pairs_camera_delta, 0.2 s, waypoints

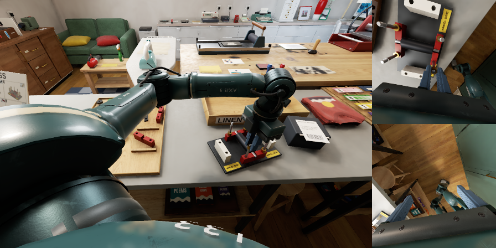R 463 246 80, -1 75 66, -16 65 -74, 110. L 209 65 499, -1 75 66, 33 63 -70, 15. Base. Head 41 42. Camera 1330, 0 -74 -67

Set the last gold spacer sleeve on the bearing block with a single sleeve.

R: position x=+0 y=+0 z=+0 | L: position x=-1 y=+2 z=+2 grip=-5 | base forward=+0 left=+0 turn_left=+0.0
